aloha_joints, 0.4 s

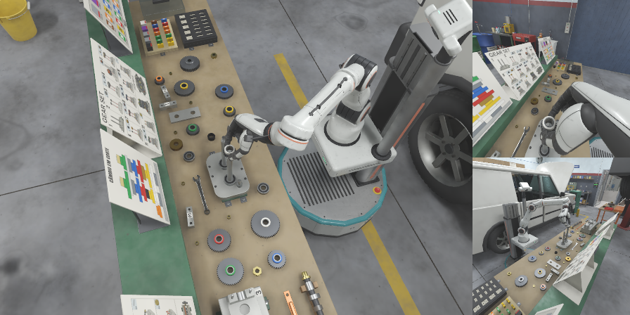R joints -35 19 64 -86 119 87, 656 185 1068, 47 1 -88, 1 -100 0, 18, tips 22 40 177, 21 94 178, 9 64 89, -15 61 80, -31 59 72. Torso joints 286. Base. Camera 824 801 2060, -15 -50 -85, -96 28 1
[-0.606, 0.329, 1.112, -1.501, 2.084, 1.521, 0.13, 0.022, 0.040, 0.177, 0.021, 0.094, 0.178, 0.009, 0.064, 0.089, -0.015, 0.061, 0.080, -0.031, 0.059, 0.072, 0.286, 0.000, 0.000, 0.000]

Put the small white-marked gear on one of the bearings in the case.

[-0.606, 0.314, 1.184, -1.464, 2.025, 1.594, 0.02, 0.023, 0.053, 0.173, 0.023, 0.080, 0.175, 0.009, 0.064, 0.089, -0.015, 0.062, 0.079, -0.030, 0.059, 0.072, 0.286, 0.000, 0.000, 0.000]
